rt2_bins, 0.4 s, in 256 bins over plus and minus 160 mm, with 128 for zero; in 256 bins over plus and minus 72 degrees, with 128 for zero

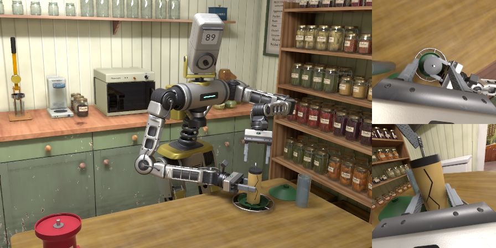R 470 -71 80, 94 34 3, 34 -94 0, 53. L 463 -69 192, 27 -38 -89, -82 -57 0, 74. Base. Camera 1348 -1230 717, -73 64 -26, 66 75 2

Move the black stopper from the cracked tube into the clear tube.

0 128 128 128 128 128 128 150 128 128 104 128 128 128 84 128 128 128
